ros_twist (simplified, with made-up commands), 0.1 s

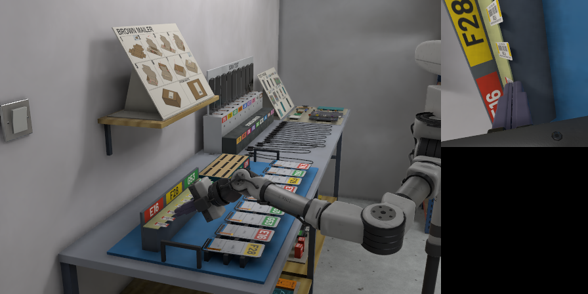R 937 -67 89, 80 -34 -49, -45 19 -87, 0. Camera 894 1137 632, -6 -96 -28, -100 6 -1

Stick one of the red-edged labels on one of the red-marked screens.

twist: {linear: {x: 0.010, y: -0.002, z: 0.047}, angular: {x: 0.00, y: 0.06, z: 0.00}}
gripper: {position: 0.000}
